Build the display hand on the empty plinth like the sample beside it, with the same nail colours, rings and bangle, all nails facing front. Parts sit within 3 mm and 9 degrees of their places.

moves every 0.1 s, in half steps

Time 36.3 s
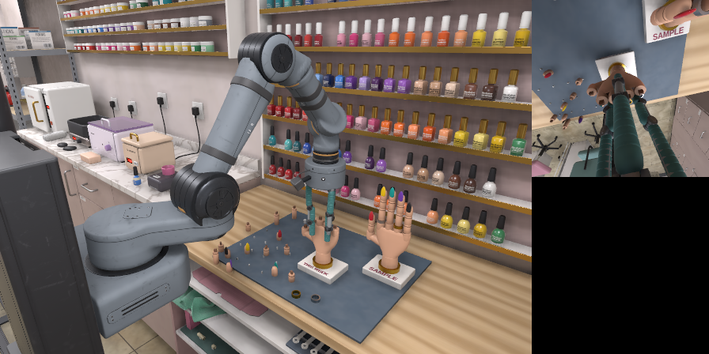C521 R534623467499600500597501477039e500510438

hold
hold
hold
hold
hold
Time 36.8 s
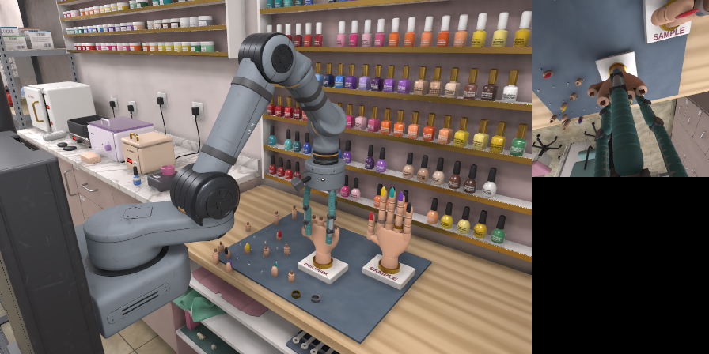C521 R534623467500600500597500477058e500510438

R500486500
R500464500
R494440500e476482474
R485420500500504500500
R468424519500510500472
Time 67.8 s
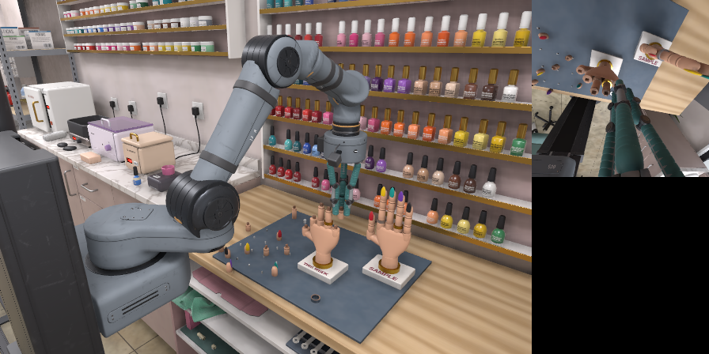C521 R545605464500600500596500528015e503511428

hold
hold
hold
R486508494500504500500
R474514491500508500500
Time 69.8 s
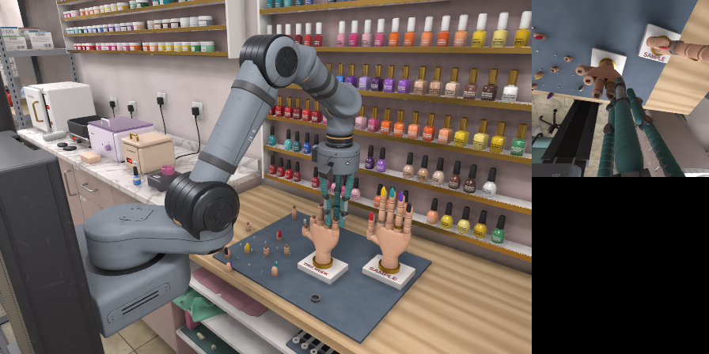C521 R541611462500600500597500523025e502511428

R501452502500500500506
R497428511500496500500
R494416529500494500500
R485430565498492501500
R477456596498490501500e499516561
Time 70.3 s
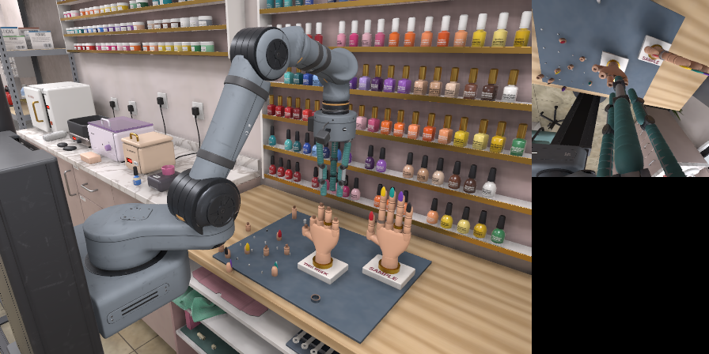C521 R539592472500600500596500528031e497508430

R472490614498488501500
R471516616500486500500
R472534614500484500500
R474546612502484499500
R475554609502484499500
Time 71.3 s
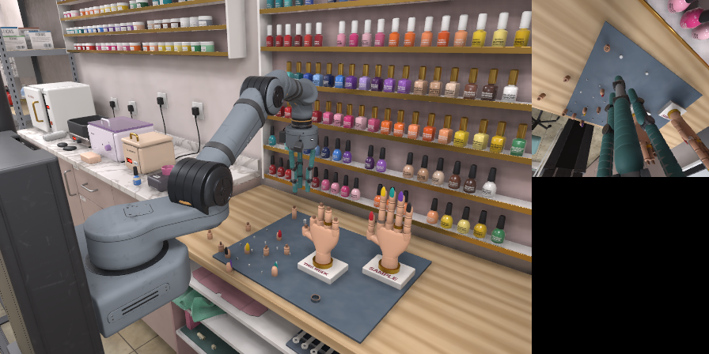C521 R524618530499600499584501554031e497534477

R482580582502488499500
R483578573501492498500
R489566555503494497500
R493550535504496499500
R501526516502498499500
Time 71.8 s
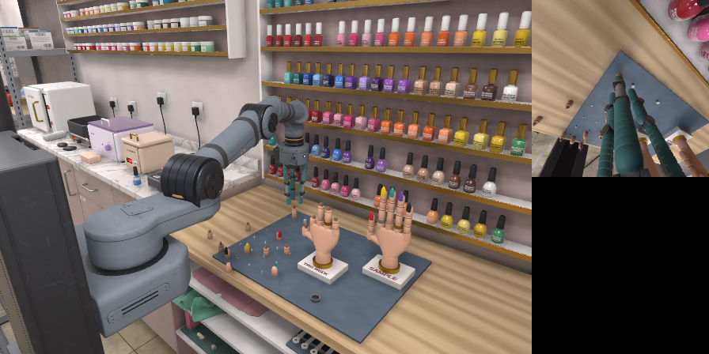C521 R520635545499600500581501559031e494553493

R502510506
hold
hold
R501516502
R501534502500502500500
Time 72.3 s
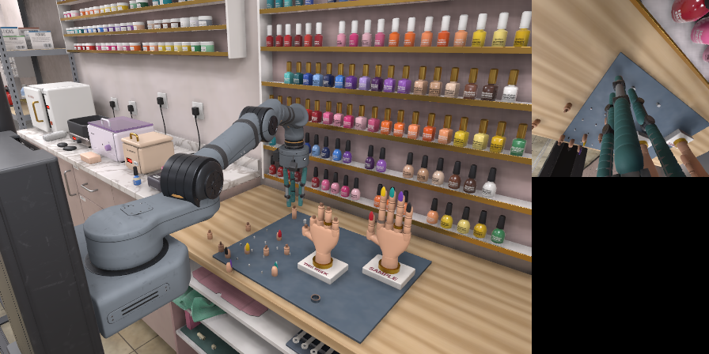C521 R520638545500600500581500559031e493555494

R501542502500504500500
R501538502502504499500
R500526500e505518496
R502514499
hold
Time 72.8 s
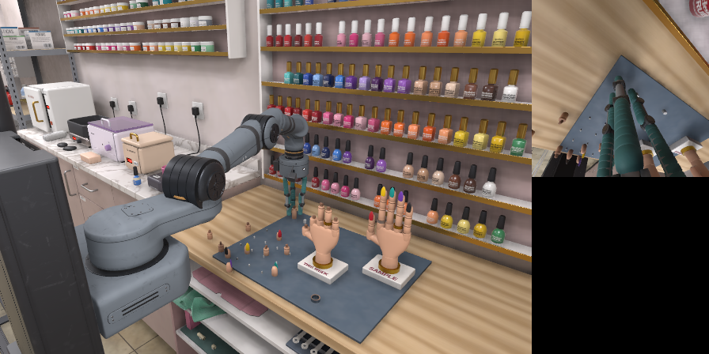C521 R521645545500600500582500557031e494560493

R501502502500500500479
hold
hold
R500498500
hold
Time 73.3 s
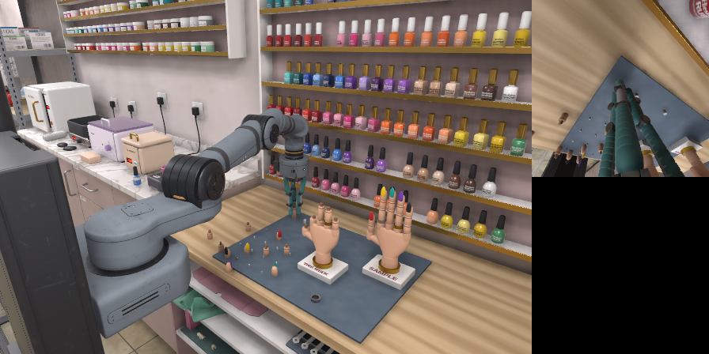C521 R521645545500600500582500557016e494561494

hold
R500500500500500500494
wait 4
R499476498500502500500
R500450492500508500500
R504426476500520500500
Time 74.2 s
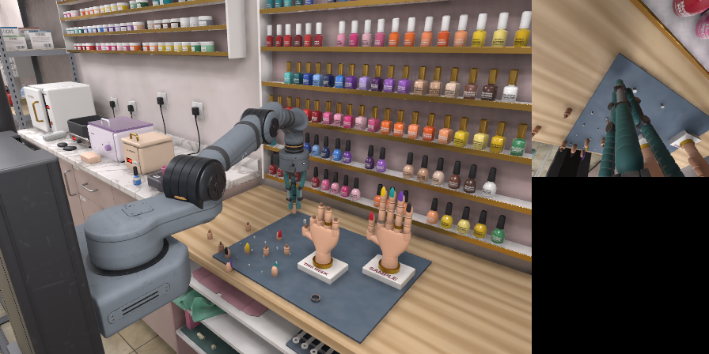C521 R521638544500600501585499553016e494556492

R505412459500532500500
R508406440499544502500
R510408424499554502500
R512416411499562502500
R511426401499568502500
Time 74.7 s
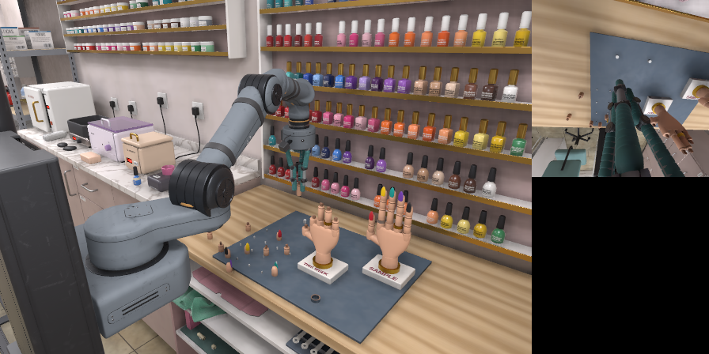C521 R524613525501600501600499507016e496533475

R514436394499570502500e507434407
R514446390499568502500
R517458383499566502500
R516470381499562502500
R516482387499554502500
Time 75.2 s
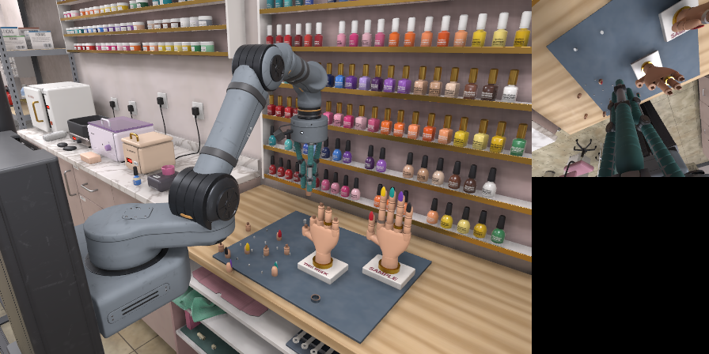C521 R528601494501600502585500448016e496516448

R514492396499544502500
R512504418496530501500
R508510441496518501500
R504510470498510501500
hold
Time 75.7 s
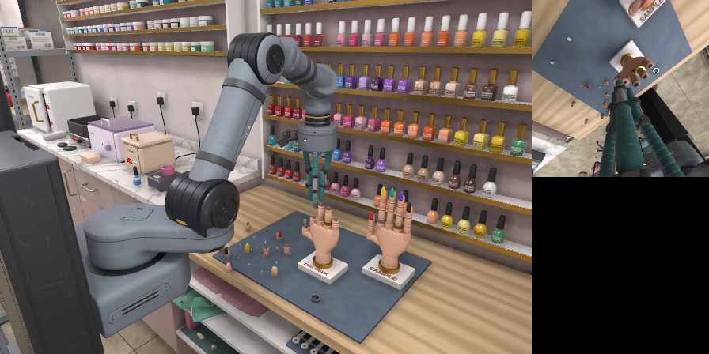C521 R531602478500600500572500431016e495510433

hold
hold
hold
R494506485499496498500
R488514474501492498500
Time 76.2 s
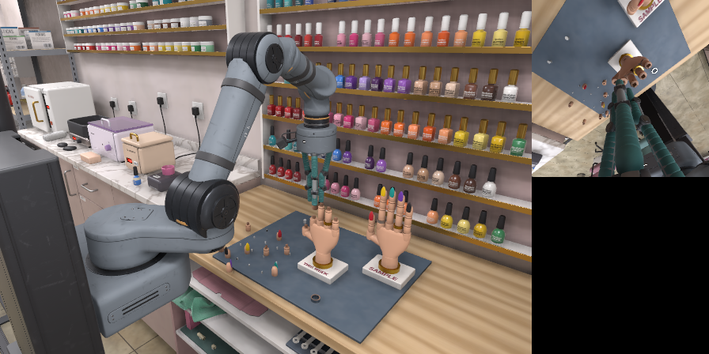C521 R530603476501600500574499432016e495510433

R491514482
R498514492
R500514500
R501514502
R500514500
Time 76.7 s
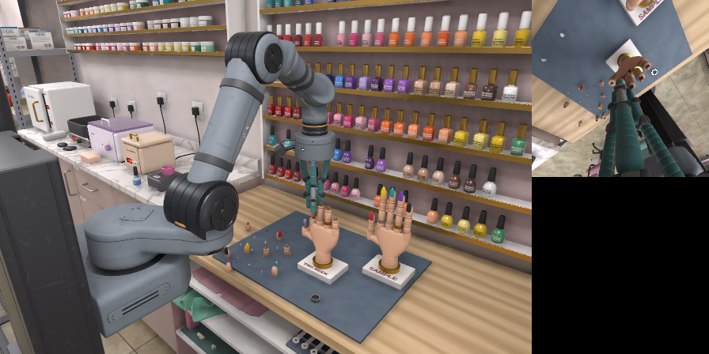C521 R529607474501600501575500433016e494510431

R499514498
R500510500
R500504500500498500500
hold
R500502500
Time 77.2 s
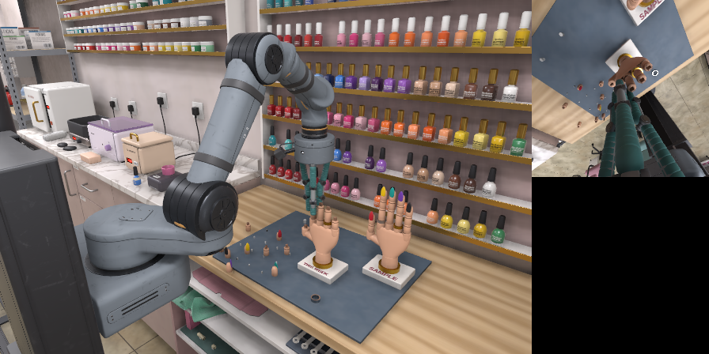C521 R529609474501600501575500434015e495510431

R500502500500500500510
R500502500500500500509
hold
hold
R500496500
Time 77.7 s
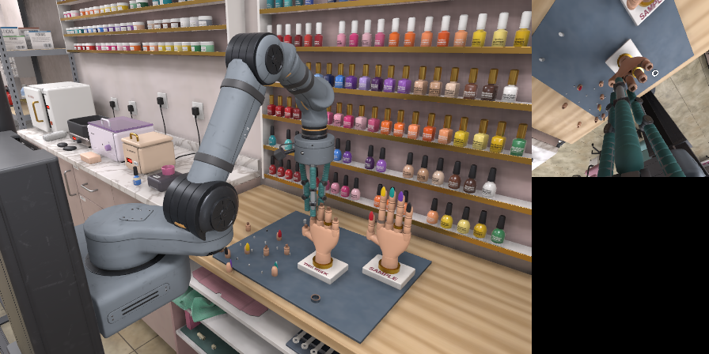C521 R529609474501600501575500434025e495510431

R500478500
R499456498500500500511
R499436484
R498432465
R495464433
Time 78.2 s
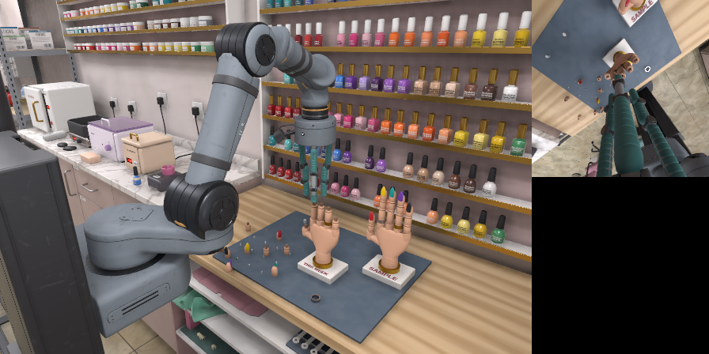C521 R529595469502600501575500434036e491506426

R493508404
R494544400
R494568412499500502500
R496584428e514512469
R496594441e522520483
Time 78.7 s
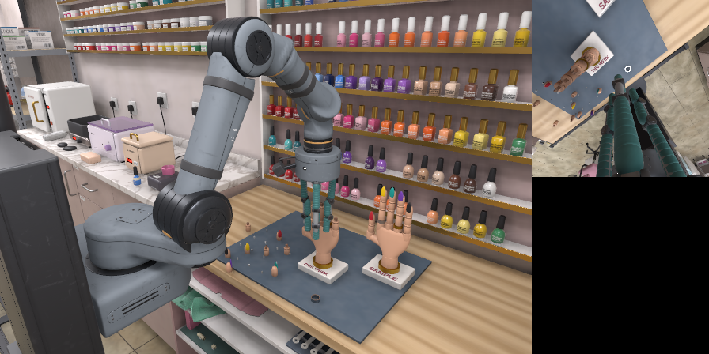C521 R527612445501600501575500434036e490505411

R496600451e531526499
R498604463
R497602476501500502500
R498594486
R500574494
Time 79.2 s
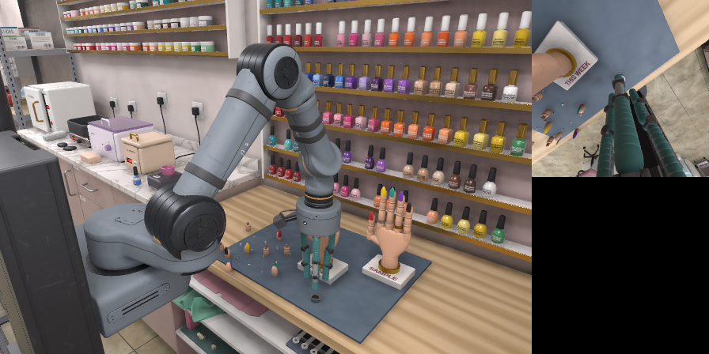C521 R527639437499600500575501434036e501515415

R499554496
R499528498
hold
hold
hold
hold
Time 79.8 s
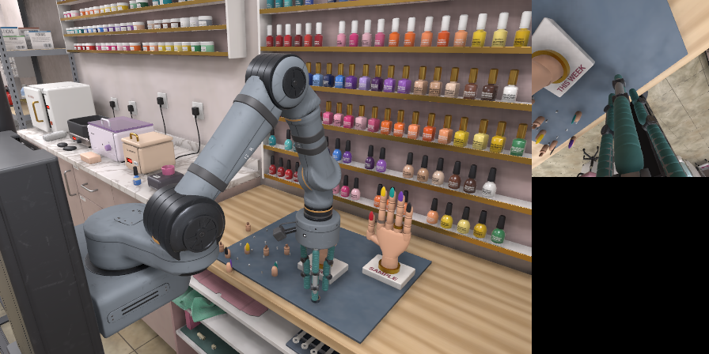C521 R527644436500600500575500434036e504519418

R500518500
R500532500
R500526500
R500514500
hold
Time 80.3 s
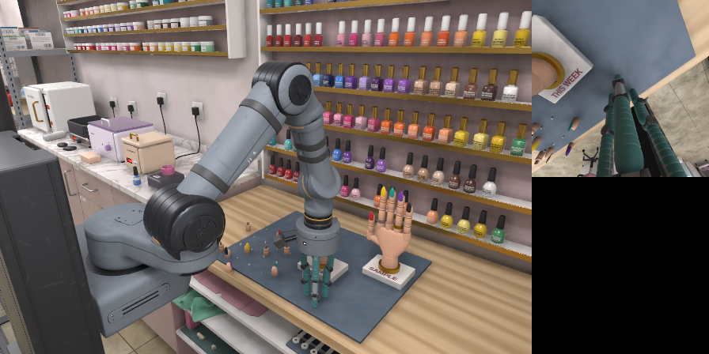C521 R527650436500600500575500434036e507522420

R500500500500500500477
R500500500
hold
hold
hold
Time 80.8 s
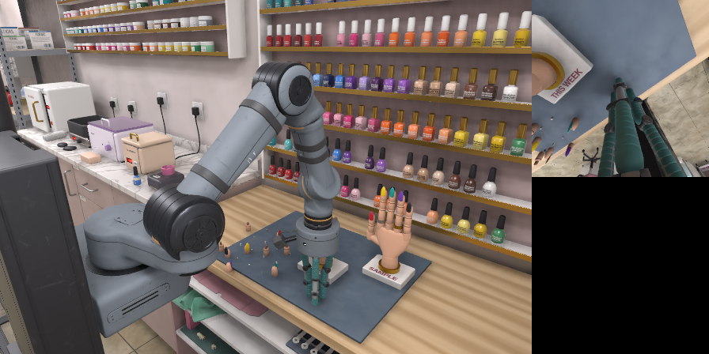C521 R527650436500600500575500434022e507523420

hold
hold
hold
R498478501
R497450503501500498500
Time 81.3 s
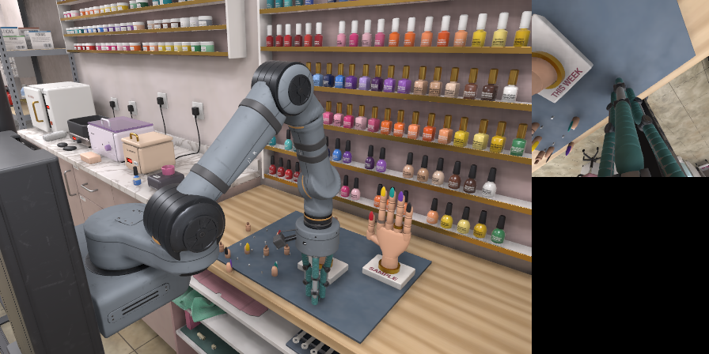C521 R526648437500600500575500434021e506521419

R493426512503500495500
R489410520507502494500
R490398530510502491500
R491392540511502488500
R492394552513502488500
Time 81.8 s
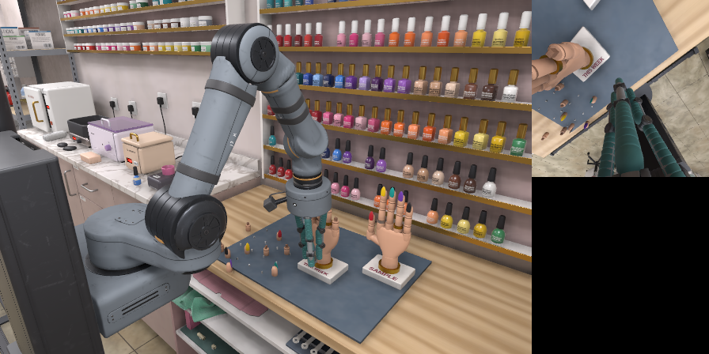C521 R524622443508599508574499433021e489506409

R495398564515502487500
R501404575515502487500
R507414581515502487500
R515430587514502490500
R520450586510502491500
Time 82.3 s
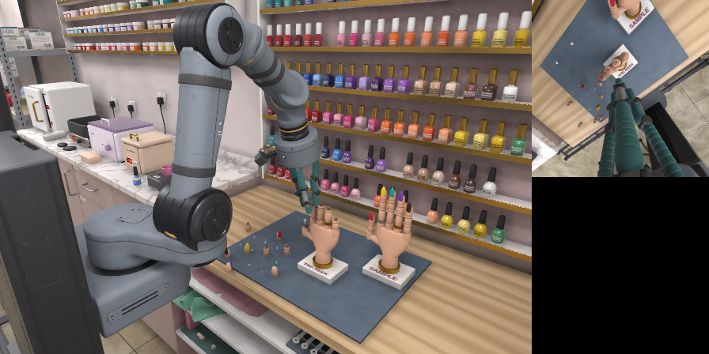C521 R525598463520596521573500431021e478500406

R527482565509500493500
R529506542e519512524
R518510518503500497500e513512511
hold
R500500500
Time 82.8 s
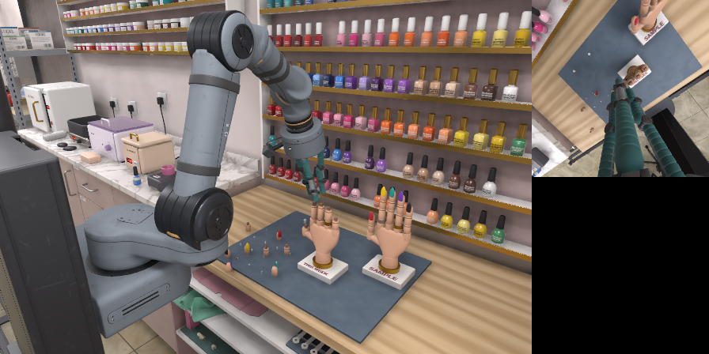C521 R530597473524594524573500431021e482502411

hold
R498502501
R491506496
R482512495502500499500
R486514494
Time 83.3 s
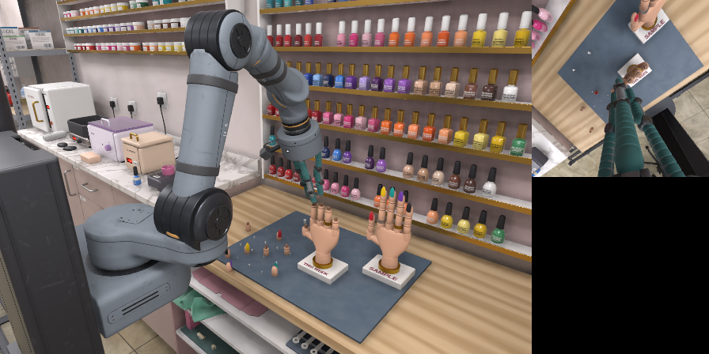C521 R528598473524594525573500431021e481502411

R492514494
R499514498
R503514503
R504512505498500501500
R505510505498500501500
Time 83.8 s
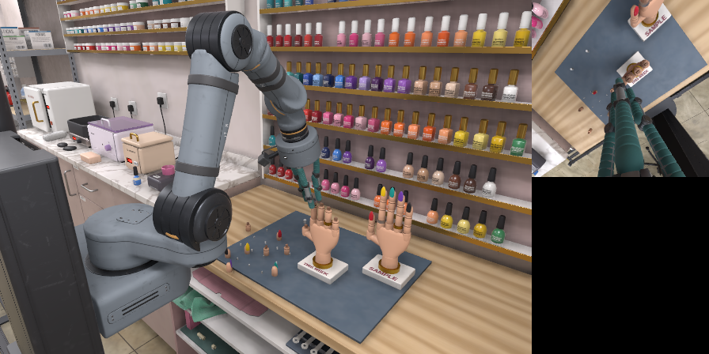C521 R527602473524594525573500431021e482502412

R505508505495500504500
R505506505492500509500
R505506505487502512500
R503508503483500513500
R503508503482500516500
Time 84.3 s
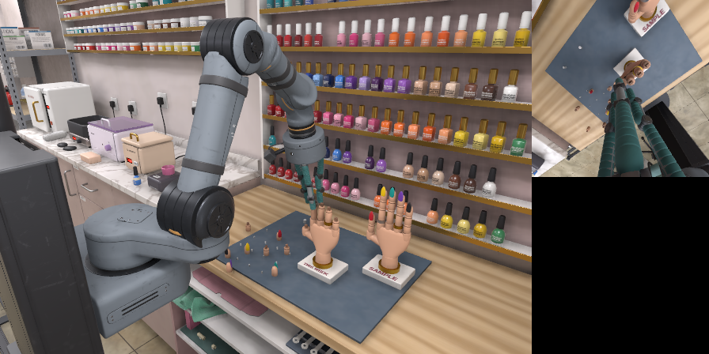C521 R529603474515598515572499431021e487505419

R502504501482500518500
R501504502482500518500
R501506502484500515500
R501504502488500510500
R500502500
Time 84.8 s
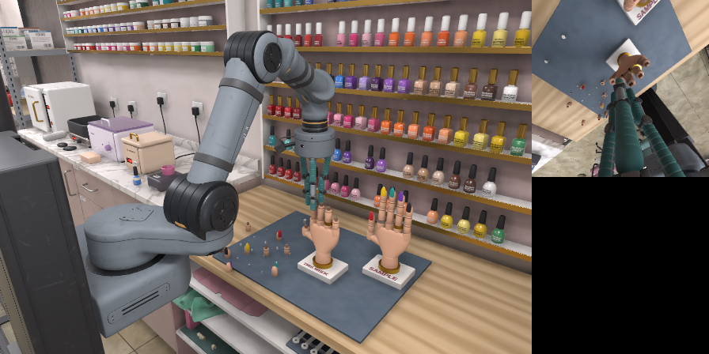C521 R529605474501600501573500431021e494510431

hold
hold
hold
R500514500
R500528500
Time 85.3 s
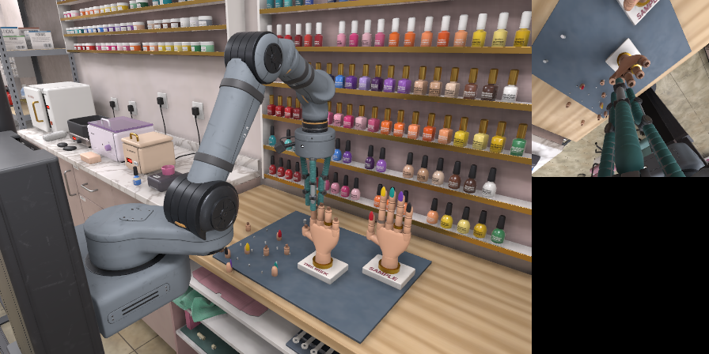C521 R529606474501600500573500431021e495510431

R500532500
R502528499
R502522499
R500514500
hold
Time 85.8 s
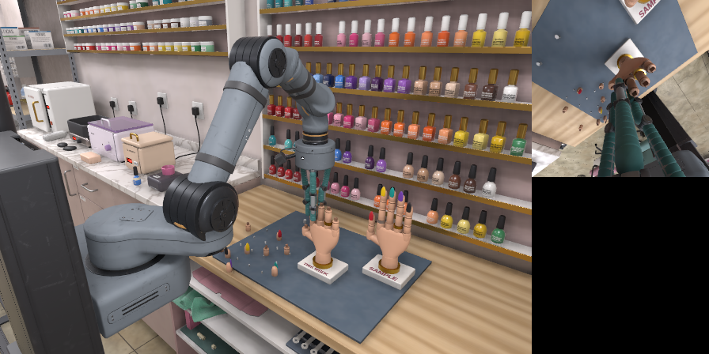C521 R529613474501600500573500431021e496512433

hold
hold
R500500500500500500510
R500500500500500500508
hold
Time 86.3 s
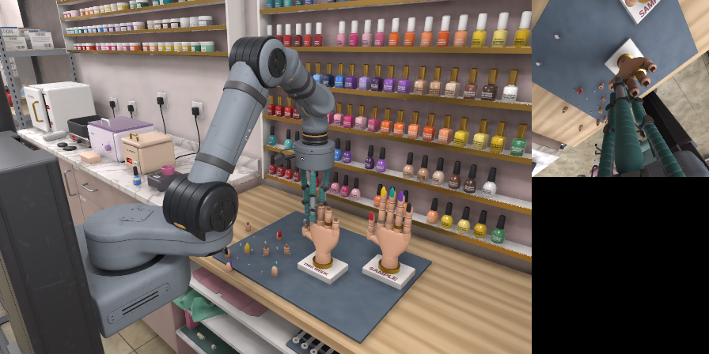C521 R529613474501600500573500431029e496512433

hold
R500488500
R500466500
R496446507500502500500
R488436518500504500500
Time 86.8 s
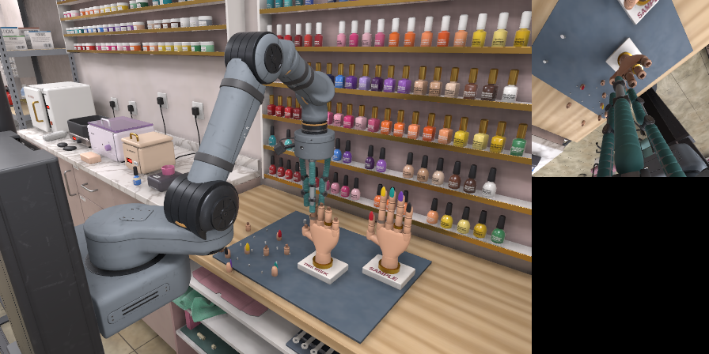C521 R528604475501600501572500430029e494510431

R466456535500508500500
R435502550500514500500
R415544551498518501500
R414566541498522501500
R424582526501526502500
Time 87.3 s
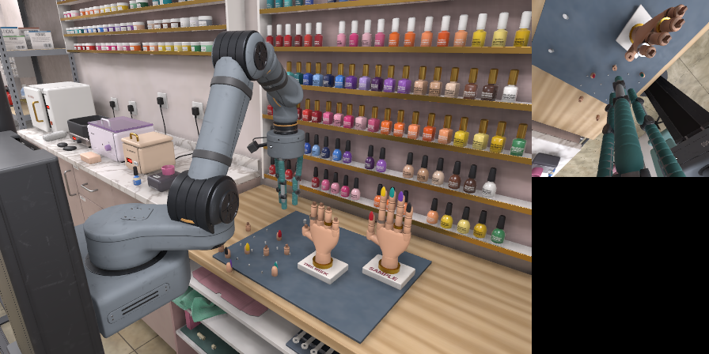C521 R509611487501600499560499420029e487509439

R434592515502526501500e487524533
R446596507502524501500e492534531
R457594502502520501500
R468584497502514501500
R480566495502510501500
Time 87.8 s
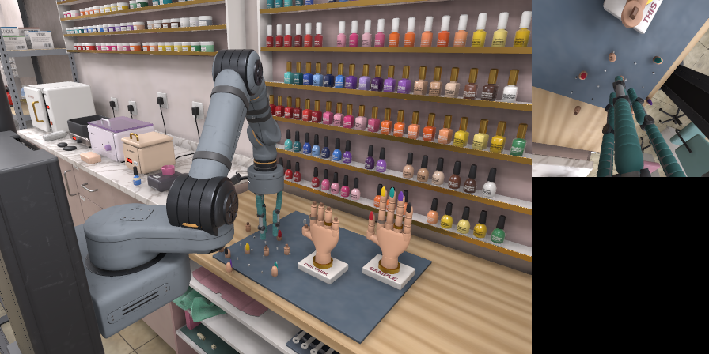C521 R497636488500600500544500410029e485518449

R490542494
R497518497500502500500
hold
hold
R500498500
hold
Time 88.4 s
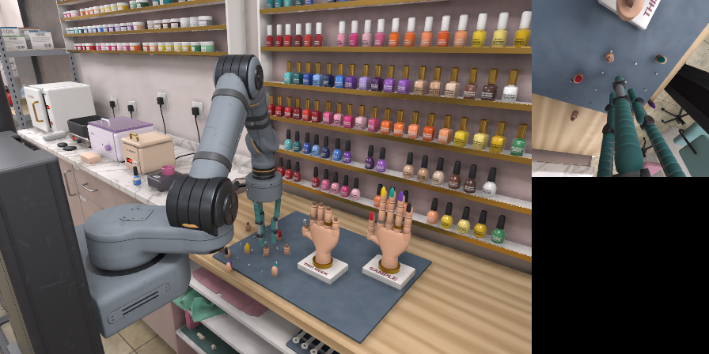C521 R496640487500600500542500409029e485520451

hold
hold
hold
R500526500500492500500
R500548500500486500500
R500540500500490500500
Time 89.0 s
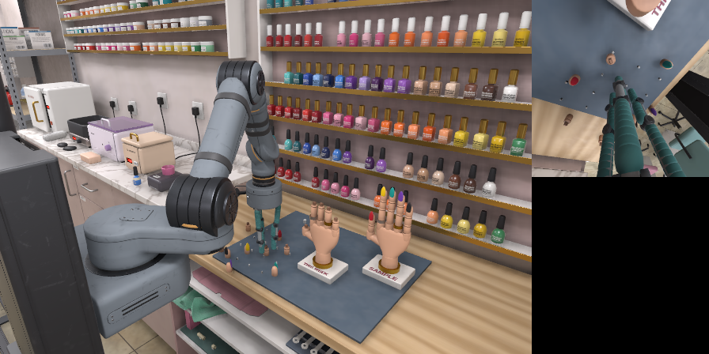C521 R496646487500600499548499412029e486524454

R500518500
hold
R500500500500500500480
hold
R500502500
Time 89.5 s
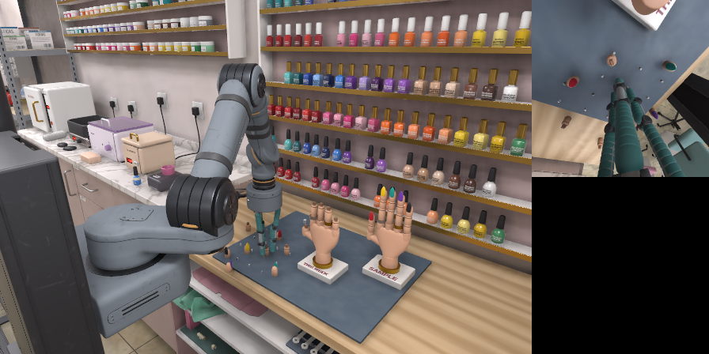C521 R496647487500600500548500412018e486525455

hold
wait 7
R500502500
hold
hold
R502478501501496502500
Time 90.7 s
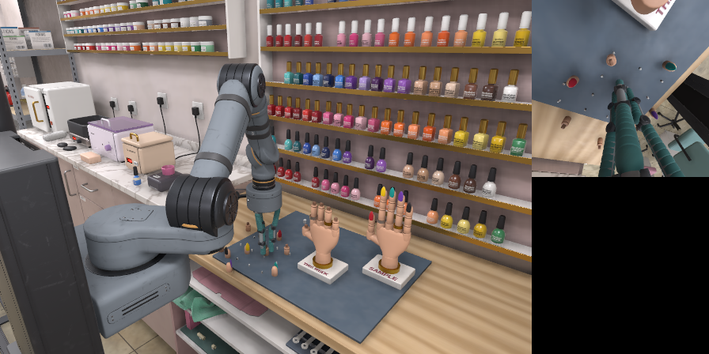C521 R496647487500600499548500413015e486525455

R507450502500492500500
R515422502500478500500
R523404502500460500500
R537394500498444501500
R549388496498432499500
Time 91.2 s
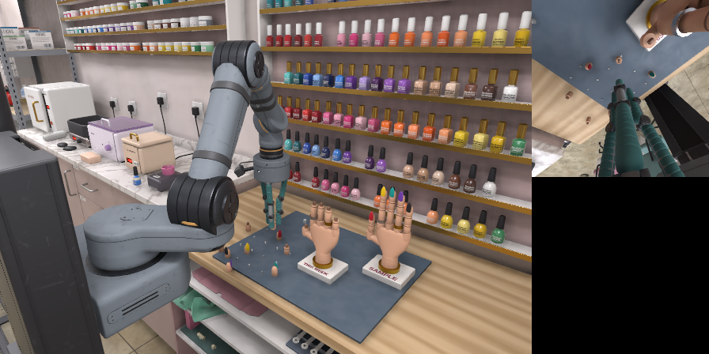C521 R503622487500600501576501435017e486513445

R560390491498424499500
R570398484498420501500
R580408475498420501504
R588420467498424499500
R590438458498434499500
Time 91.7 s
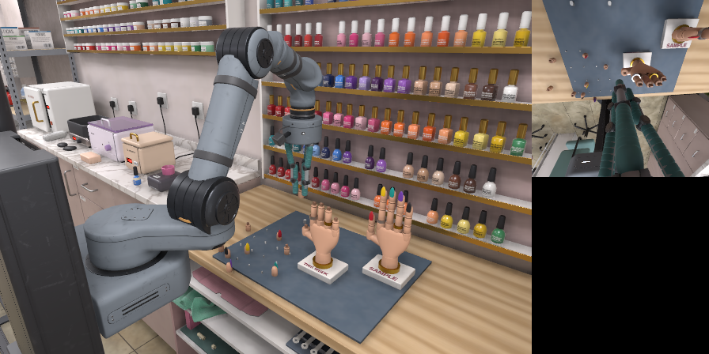C521 R524597481500600501600500502016e490508434

R584458451498446499500
R567482452499462498500
R547500460499476498500
R524504476499488498500
hold
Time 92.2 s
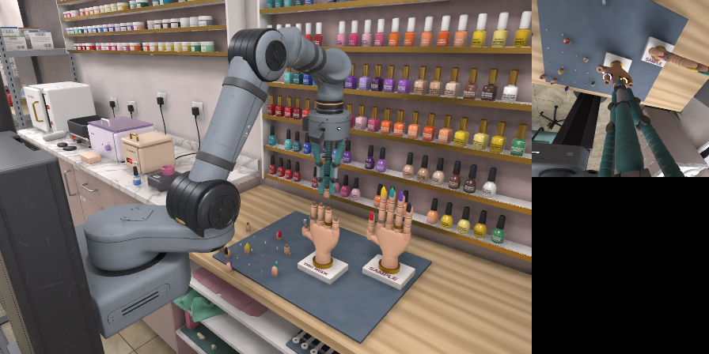C521 R537593471500600501596500528016e496509429

hold
hold
R486508496499514502500
R474514491497526503500
R482516495498518501500
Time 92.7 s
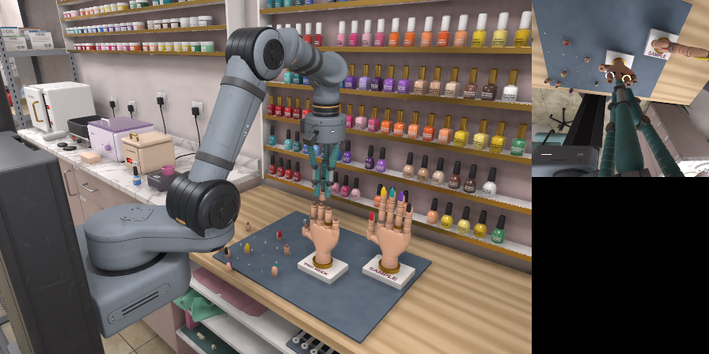C521 R533595470499600499599501517016e495508429

R493514498
R500514500501502502500
R500514500
R500514500e508510498
R500514500
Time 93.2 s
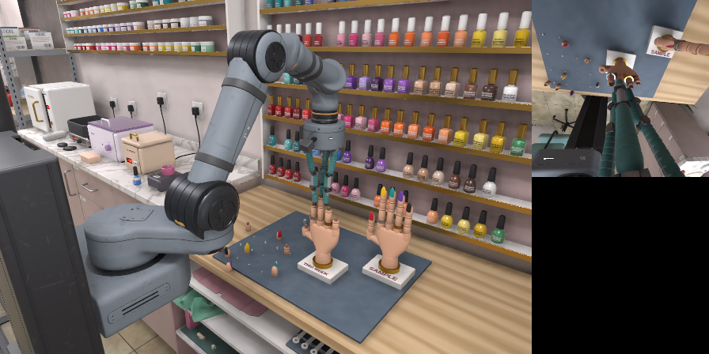C521 R533599470499600499599502516016e496509429

hold
R498506501
hold
hold
R500506500498498501510
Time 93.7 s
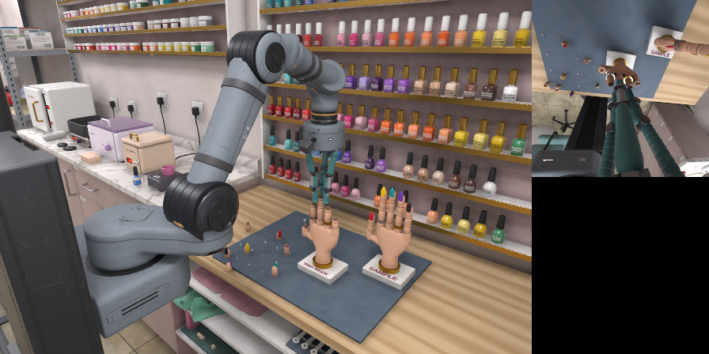C521 R533599470499600499599501516016e496509429

R500506500498498501509
hold
hold
R499494498
R500476500
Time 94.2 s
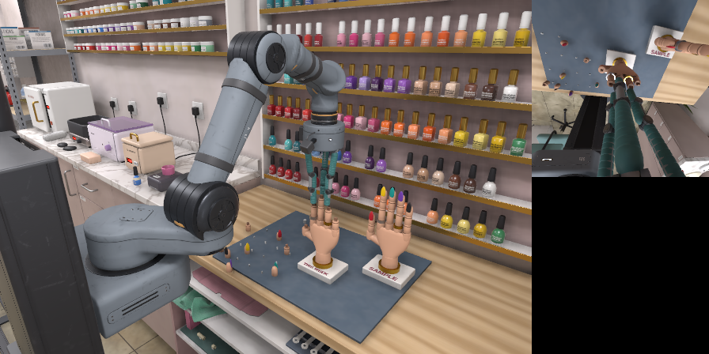C521 R533599470499600498599501516025e496510429

R496458499500506500506
R467460493500534500500
R439476484500562500500
R428500481499582498500
R432520482499592498500
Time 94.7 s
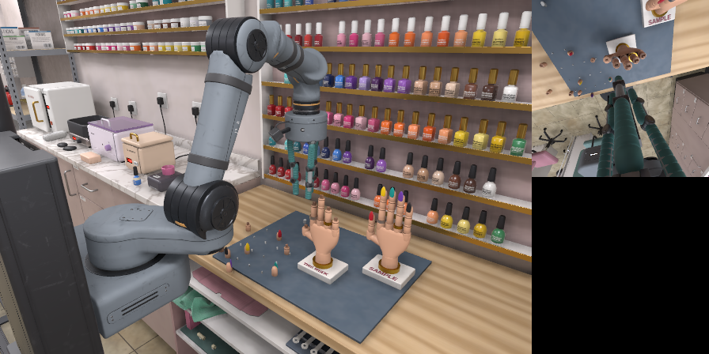C521 R520594467500600499594500466031e488504423

R442534487500596500500
R451540489500596500500
R460544491500596500500
R464546491500598500500
R471550494500598500500
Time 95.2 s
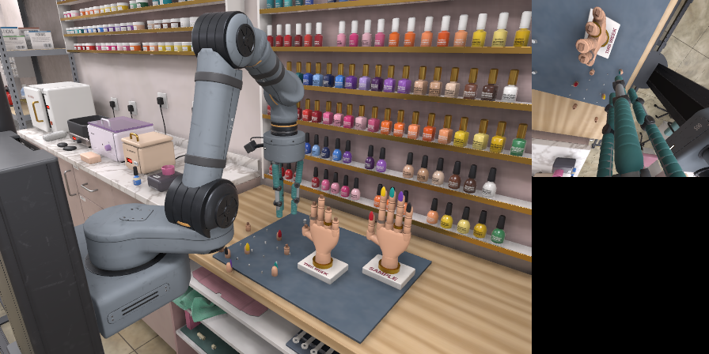C521 R508606464500600499530499405031e482502421

R476552494502596499500
R478554496502596499500
R482556495502596499500e509512516
R484560496502596499500e512516521
R487564498502596499500e515518531
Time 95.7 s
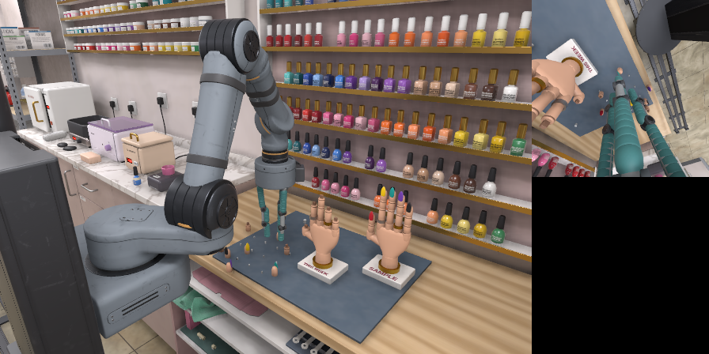C521 R503622463500600500442500418031e484504426

R491566498500590500500
R494568500500582500500
R496562499502566499500
R498548499502546499500
R499526498502526499500
